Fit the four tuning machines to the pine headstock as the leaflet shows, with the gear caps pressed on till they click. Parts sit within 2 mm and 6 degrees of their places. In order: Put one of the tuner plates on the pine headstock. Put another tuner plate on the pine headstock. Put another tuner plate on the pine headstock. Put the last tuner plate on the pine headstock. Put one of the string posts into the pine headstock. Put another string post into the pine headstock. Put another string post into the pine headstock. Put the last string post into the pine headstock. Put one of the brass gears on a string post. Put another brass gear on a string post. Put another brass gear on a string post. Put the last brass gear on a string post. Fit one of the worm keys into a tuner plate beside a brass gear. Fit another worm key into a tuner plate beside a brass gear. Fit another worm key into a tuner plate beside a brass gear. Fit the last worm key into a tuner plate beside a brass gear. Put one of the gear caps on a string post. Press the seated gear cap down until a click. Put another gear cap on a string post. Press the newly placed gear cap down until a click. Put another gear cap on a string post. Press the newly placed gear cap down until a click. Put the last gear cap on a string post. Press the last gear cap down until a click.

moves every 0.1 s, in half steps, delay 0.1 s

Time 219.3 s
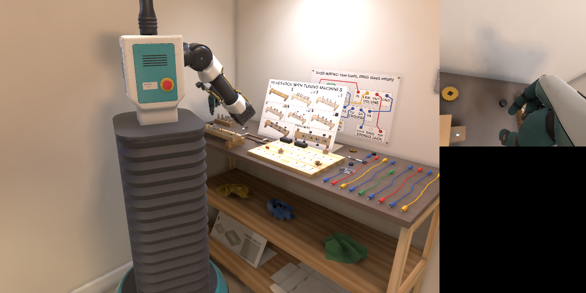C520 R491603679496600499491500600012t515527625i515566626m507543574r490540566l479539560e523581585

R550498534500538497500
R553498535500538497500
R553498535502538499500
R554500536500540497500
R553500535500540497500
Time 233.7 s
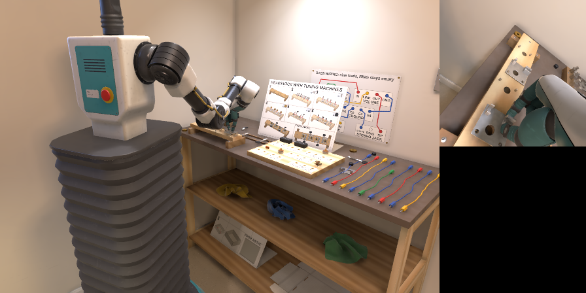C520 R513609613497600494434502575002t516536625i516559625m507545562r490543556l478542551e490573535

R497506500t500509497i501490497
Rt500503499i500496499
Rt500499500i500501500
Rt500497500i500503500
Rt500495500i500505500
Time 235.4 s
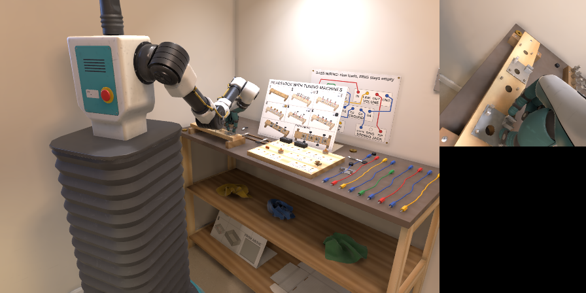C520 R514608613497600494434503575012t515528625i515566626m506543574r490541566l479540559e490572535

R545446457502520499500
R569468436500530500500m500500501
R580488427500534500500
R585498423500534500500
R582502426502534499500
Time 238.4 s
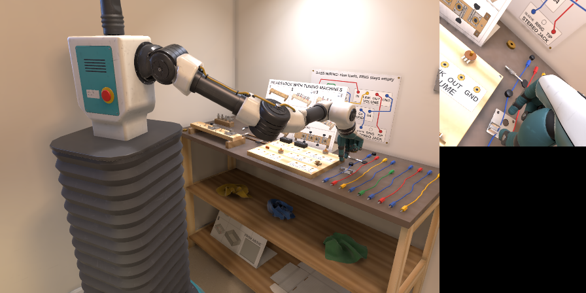C520 R619612520500600500570500571012t515527625i515567626m506543574r490540566l479539560e533556462

hold
hold
R494496499
hold
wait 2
R499524496500498500500
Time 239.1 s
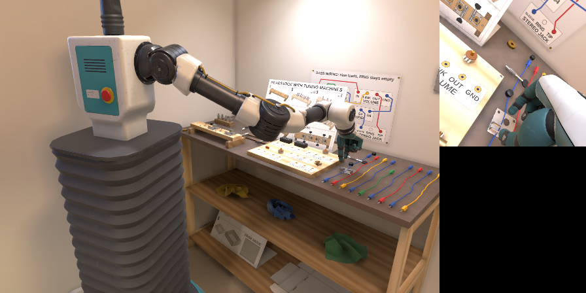C520 R619612520500600500570500571012t515527625i515567626m506543574r490540566l479539560e533556461

R502548493500496500500
R499552496500496500500
R500532500
R497518500
R496508498
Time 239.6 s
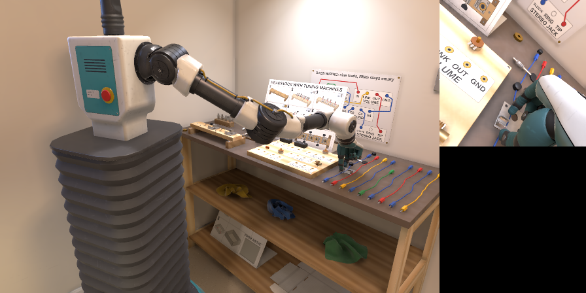C520 R620622520500600500569500573012t515527625i515567626m506543574r490540566l479539560e532561467

R494502499
hold
hold
Rt500506500i501494500
hold
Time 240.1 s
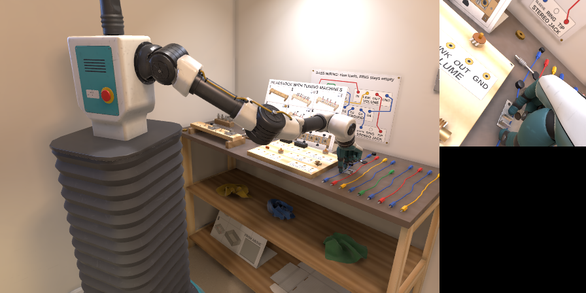C520 R620623519500600500569500573011t515528625i515566626m506543574r490540566l479539560e532562468

Rt500506500i501493500
Rt499506500i500493500
Rt499501500i500494500
Rt500503499i500497499
Rt501507497i501493497m500500499r500500499l500500499
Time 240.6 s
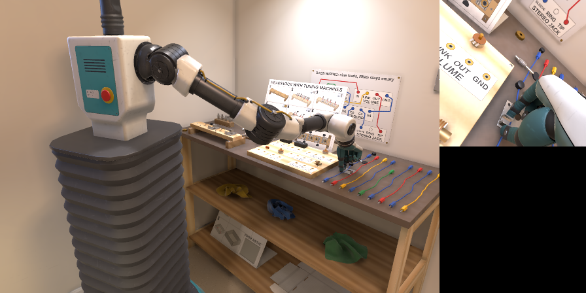C520 R619623520500600500569500573003t515533625i516559627m506543575r490540566l479539560e532562468

Rt502512496i502490496m500500497r500500497l501500497
Rt501514496i502488496
Rt501513496m500500497r500500497l501501497
Rm500500497r500500497l501500497
Ri502488496m500500497r500500497l500500498
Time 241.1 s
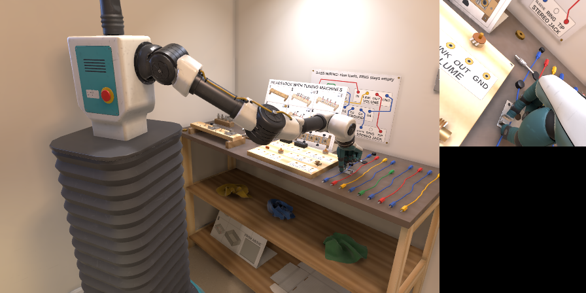C520 R619623519500600500569500573002t515534624i516558626m507543571r490540562l479540556e532562467

Rm500500497r500500497l500500498
hold
R497494500m500500497r500501497l500501498
R497490500
R497486500m500500497l500501498
R496482501m500500497r499501498
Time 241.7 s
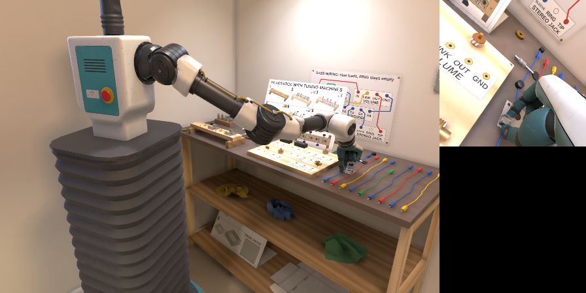C520 R620622519500600500569500573002t515534624i516558626m507544566r491541558l479540552e532561467

R496478501
R494476499
R496480498m500501499r500502499l500501499
hold
hold
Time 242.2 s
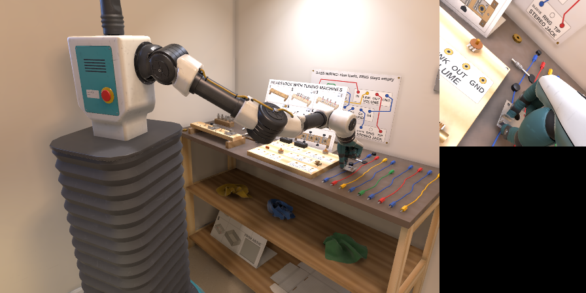C520 R620618519500600500569500573002t515534624i516558626m507544563r490543556l478541551e532560465

hold
R492466503500498500500
R485438510500496500500
R464422526502488499500
R438434544500480500500
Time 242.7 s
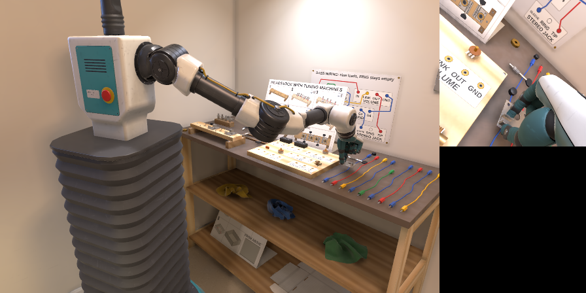C520 R618611521500600500567500574002t515534624i516558626m507545563r490543556l478542550e534554459

R419454559500472500500
R409476566500470500500
R406490569500468500500
R406494571500468500500
R409494572500468500500
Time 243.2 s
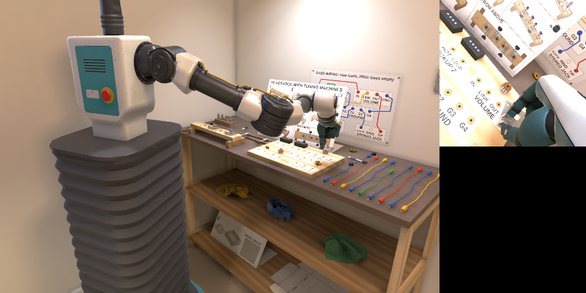C520 R598604536501600500547500588002t515534624i516558626m507545563r490543556l478542550e533553455

R409492572500470500500
R409492569499470498500
R408494570499468498500
R409494569500468500500
R410492570500468500500
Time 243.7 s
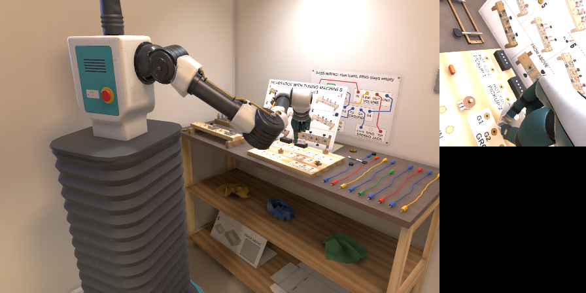C520 R575603554502600499521500598002t515534624i516558626m507545563r490543556l478542550e527568466

R410492570500470500500
R407492573502468499500
R408494570502468499500
R409494569499468498500
R409492569499470498500
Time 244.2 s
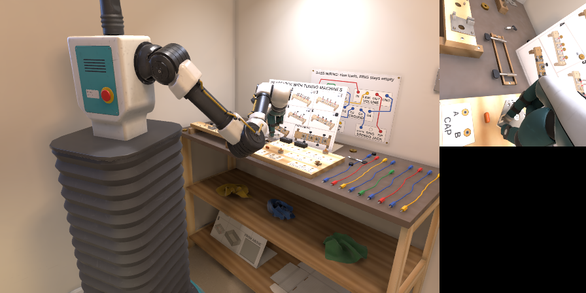C520 R552602573503600501493500600002t515534624i516558626m507545563r490543556l478542550e514582487

R409492569500470500500
R409492569502470499500
R409494569502468499500
R408492570500468500500
R411492568500470500500
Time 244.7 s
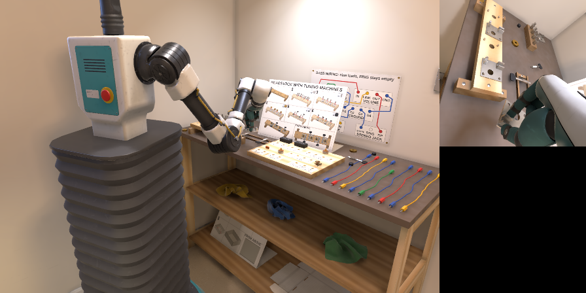C520 R530601590503600502466500594002t515534624i516558626m507545563r490543556l478542550e497586511

R406492569502468499500
R408494567500468497500
R409496569500470497500
R414502565502472499500
R433518548502478499500
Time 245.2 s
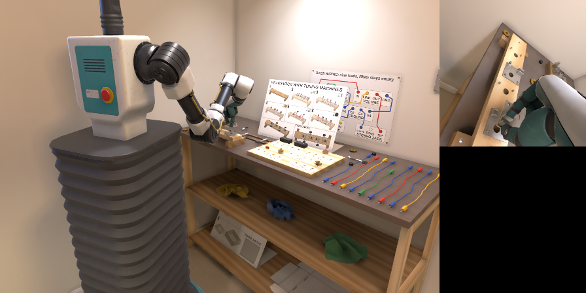C520 R507601608504600503442500582002t515534624i516558626m507545563r490543556l478542550e479581530

R460530527500486500500
R483524511500494500500
hold
hold
R496496498
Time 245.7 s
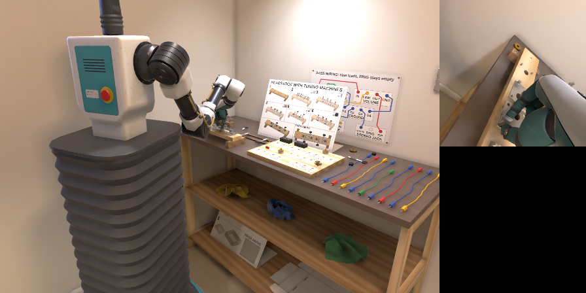C520 R500606614504600503435500576002t515534624i516558626m507545563r490543556l478542550e476580533

hold
R497500500501502502500
R497506500501504502500
R497510500501506502500
R496510498
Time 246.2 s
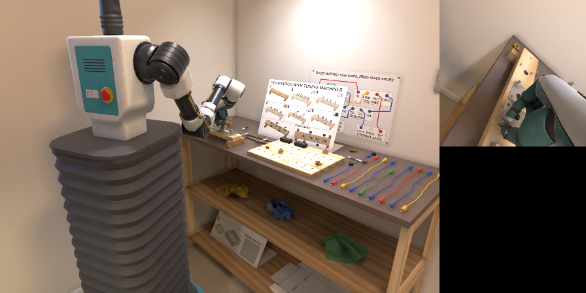C520 R500607614503600504437499577002t515534624i516558626m507545563r490543556l478542550e476581532

R496506498
R497506500
R497506500
R497506500
R497508500t501506498i501494498
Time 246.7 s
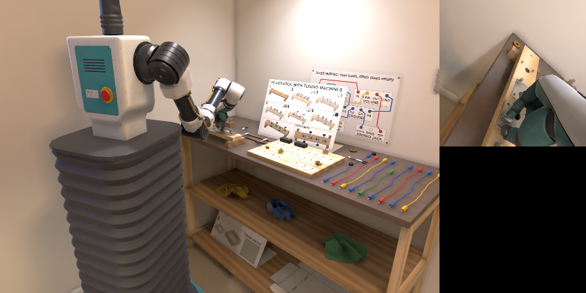C520 R500609614503600504438498578003t515534625i516558626m507545563r490543556l478542550e475582531

Rt500501500i500501500
Rt500498500i500503500
Rt500496500i499504500
Rt500495500i499507500m500500502r500499502l500499501
Rt500497500m500497504r500496504l501498505
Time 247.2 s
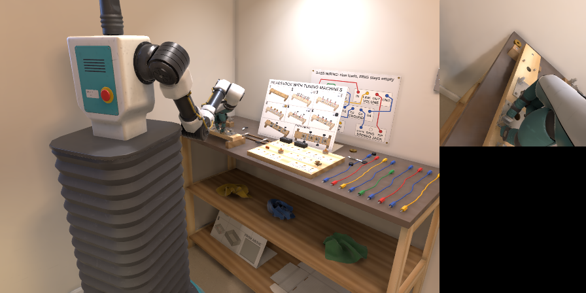C520 R500610614503600504438499578007t515531625i516561626m507545563r490543556l478542550e475582531

Ri500503500m500499507r500499505l500499504
Rm500500504r500499503l501498504
Ri500499500m500500503r500501504l500499504
Rm499500502l501499504
Rr500501503
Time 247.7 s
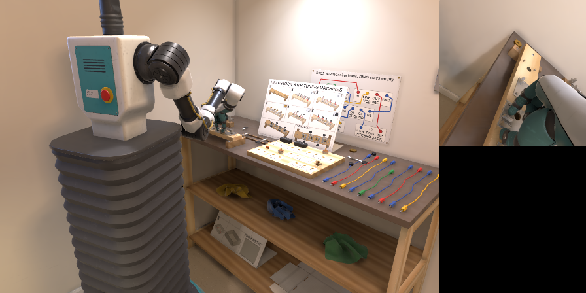C520 R500610614503600504438499578011t515528625i515566626m507543570r490541562l478539557e475582531

Rm500500502r500500502
Rm500500502l500500501
Rm500500502r500499501
Rm500500502r500499501
R499496498m500501502
hold
hold
R499498498
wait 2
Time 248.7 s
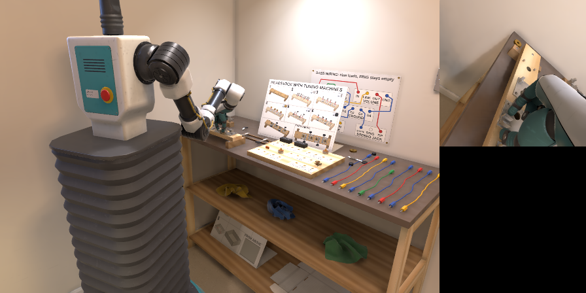C520 R500610614503600504438499578011t515528625i515565626m506544574r490540566l479539559e475582531

R500468497500502500500t500495500i500505500
R504442492498506501500t500483500i500517500
R517438479498518501500t500482500i500518500
R528458465497530502500
R537478456498536504500
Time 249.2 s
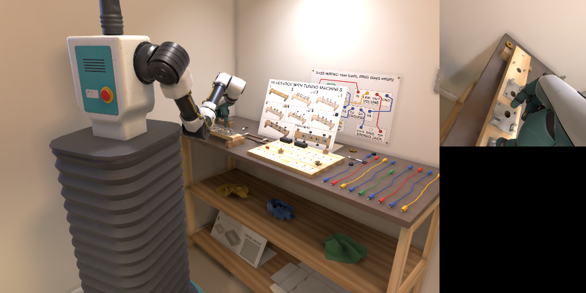C520 R503601610502600503447499585037t515511625i515583626m506544574r490540566l479539559e477582530

R539488456498538504500
R539496456497538505500
R538498458497540505500
R538498458498540504500
R538500455498538504500
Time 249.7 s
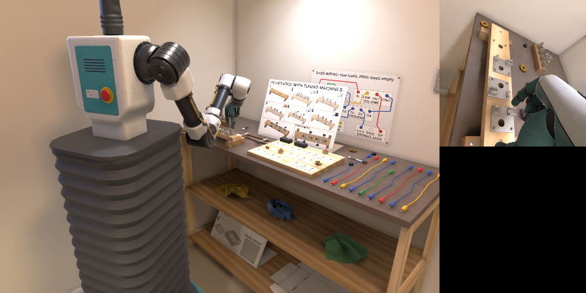C520 R514600599498600501479499598039t515510625i515584626m506544574r490540566l479539559e482588519

R538500455499538506500
R538500455499538506500
R539498456501538504500
R539498456501538504500
R537500456501538504500
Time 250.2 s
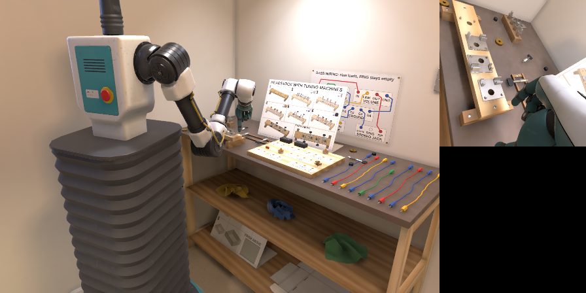C520 R524600588494600502513498599039t515510625i515584626m506544574r490540566l479539559e488592506

R537500456499538506500
R538500455501540504500
R539498456501540504500
R538500455501538504500
R539498456501538504500
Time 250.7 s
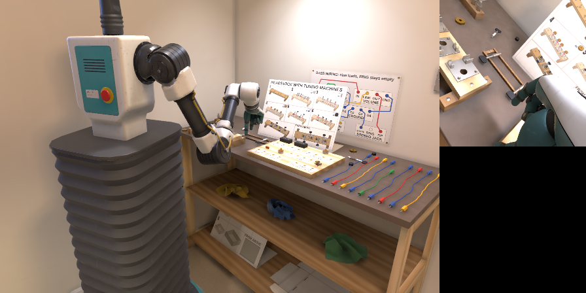C520 R534601577490599506546499589039t515510625i515584626m506544574r490540566l479539559e494593493

R538500455502538503500
R537500456502538503500
R537500456502538503500
R539498456502538503500
R538500455502538503500
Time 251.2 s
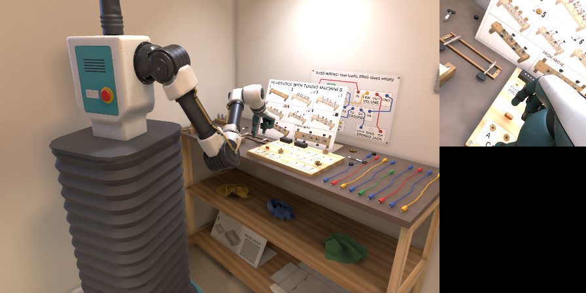C520 R545601566490599512573499569039t515510625i515584626m506544574r490540566l479539559e501591479

R538500455504540505500
R537500456505540503500
R538500458504538502500
R537500456504538502500
R537498456504538502500
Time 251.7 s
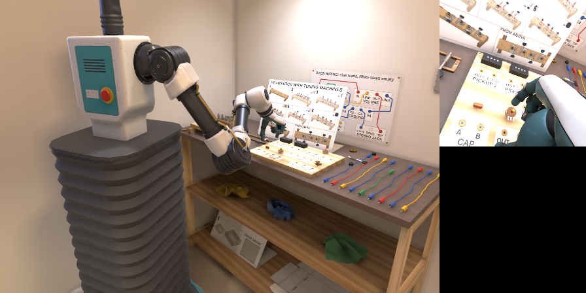C520 R555602554492598519592500540039t515510625i515584626m506544574r490540566l479539559e508585466

R537498456504538502500
R538500458503540500500
R538502458503540500500
R535500460504536499500
R530500464504532499500
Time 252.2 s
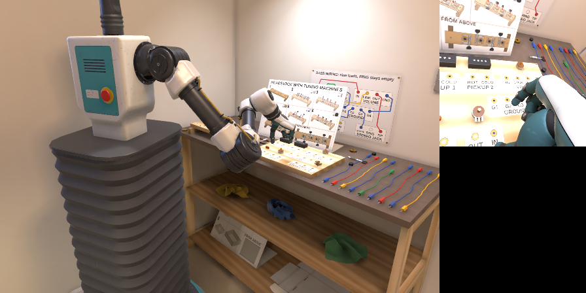C520 R565602543499597524600500507039t515510625i515584626m506544574r490540566l479539559e515578456

R522498473503524500500
R512498486501514502500
hold
hold
hold
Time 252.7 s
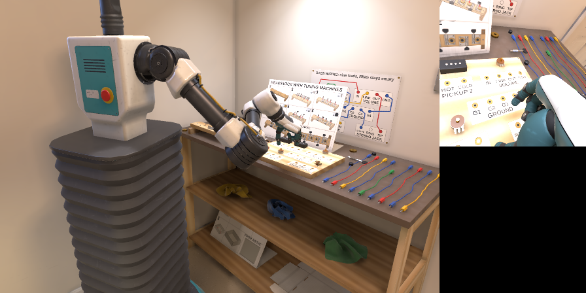C520 R569603540501597526600500496039t515510625i515584626m506544574r490540566l479539559e517575453

hold
hold
R498498504
hold
hold
hold
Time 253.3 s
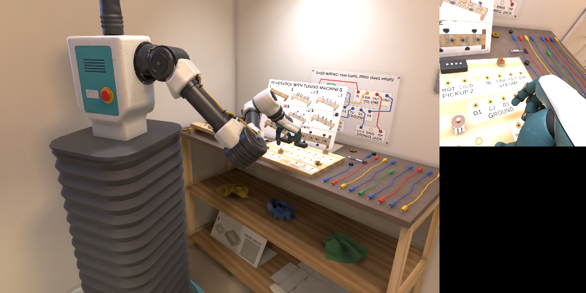C520 R569603540501597525600500496039t515510625i515584626m506544574r490540566l479539559e516575454

B500500502
B502498508
B504497517
B506495527
B508494538
B510492547
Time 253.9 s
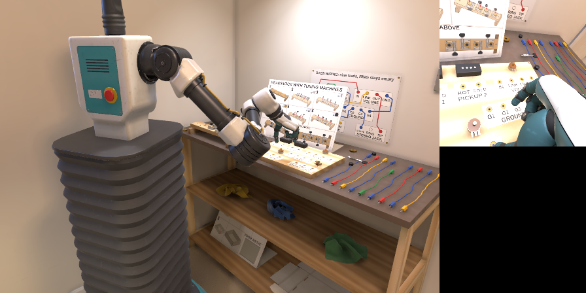C520 R567603552499597526600500503039t515510625i515584626m506544574r490540566l479539559e522575462

B512490554
B513489561
B515488569
B516488575
B517487578
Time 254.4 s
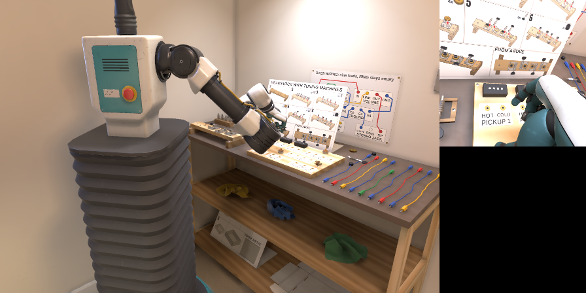C520 R559603588493597525597500525039t515510625i515584626m506544574r490540566l479539559e534575491

B519486583
B519486584
B519486585
B518486584
B519486585
